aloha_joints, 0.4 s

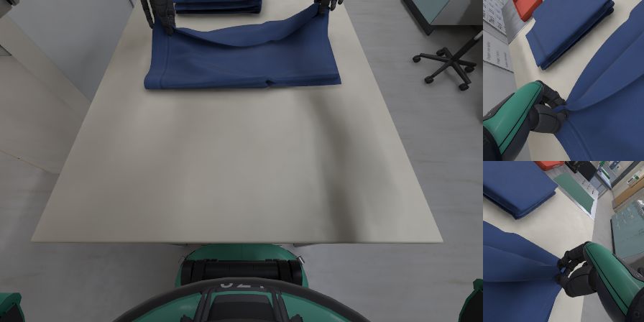R joints 107 28 -92 50 77 -58 27, 767 -215 70, -1 0 -100, 100 0 -1, 1, tips 18 42 123, 27 57 125, 5 59 125, -13 52 122, -28 53 110. L joints 96 31 -72 65 66 -79 32, 690 185 53, -23 1 -97, -97 0 23, 0, tips 17 -49 121, 19 -60 126, 3 -56 124, -12 -52 122, -27 -54 109. Torso joints 157. Base. Head 0 50. Camera 175 0 354, 44 0 -90, 0 -100 0
[1.683, 0.538, -1.265, 1.131, 1.144, -1.386, 0.555, 0.00, 0.017, -0.049, 0.121, 0.019, -0.060, 0.126, 0.003, -0.056, 0.124, -0.012, -0.052, 0.122, -0.027, -0.054, 0.109, 1.866, 0.480, -1.604, 0.876, 1.342, -1.013, 0.471, 0.01, 0.018, 0.042, 0.123, 0.027, 0.057, 0.125, 0.005, 0.059, 0.125, -0.013, 0.052, 0.122, -0.028, 0.053, 0.110, 0.157, 0.000, 0.000, 0.000, 0.000, 0.872]

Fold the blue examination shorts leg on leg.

[1.676, 0.501, -1.265, 1.054, 1.155, -1.385, 0.519, 0.00, 0.021, -0.078, 0.102, 0.020, -0.035, 0.114, 0.004, -0.046, 0.119, -0.012, -0.051, 0.122, -0.027, -0.055, 0.109, 1.814, 0.412, -1.590, 0.745, 1.346, -0.961, 0.410, 0.00, 0.021, 0.077, 0.102, 0.019, 0.037, 0.115, 0.005, 0.045, 0.119, -0.013, 0.053, 0.121, -0.028, 0.054, 0.110, 0.157, 0.000, 0.000, 0.000, 0.001, 0.870]
